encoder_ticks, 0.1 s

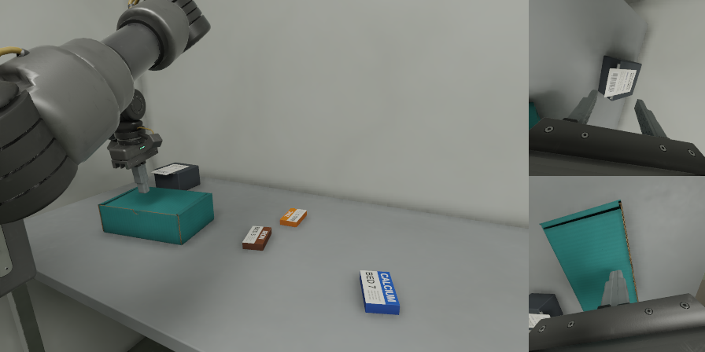R joints 115 -1 -114 91 -65 17 93, 534 -11 131, 11 0 -99, -99 0 -11, 0. L joints 95 24 -96 78 -53 -25 37, 768 164 150, 70 -12 -71, 69 -13 71, 66. Torso joints 636. Base. Camera -129 -592 403, 89 34 -29, 35 -94 -4
3352,2035,747,3088,1308,2246,3102,0,3133,2322,950,2931,1448,1766,2473,66,636,0,0,2048

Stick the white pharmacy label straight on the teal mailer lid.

3352,2036,747,3088,1308,2246,3102,0,3130,2319,949,2923,1452,1768,2467,66,636,0,0,2048
